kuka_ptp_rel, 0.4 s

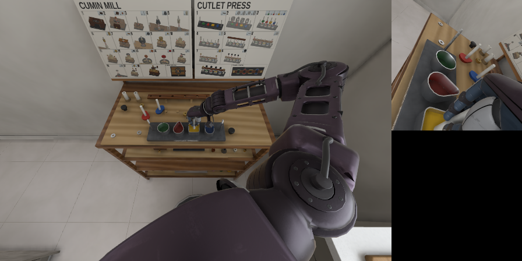R joints 89 70 -119 119 53 -29 31, 433 -210 100, 2 1 -100, 80 59 2, 4, tips 12 29 105, 20 43 105, 5 47 106, -8 36 49, -18 34 44. Torso joints 762. Base. Head -30 57. Camera 111 -38 610, 47 -27 -84, -50 -87 0

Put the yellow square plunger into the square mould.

PTP_REL {A1 -1.16, A2 -0.41, A3 0.21, A4 -0.62, A5 -1.30, A6 0.59, A7 0.85}
GRIP(0.0)
SET_thumb({thumb_x -1.6, thumb_y -0.4, thumb_z 0.0})
SET_middle({middle_x 0.2, middle_y -0.9, middle_z -1.1})
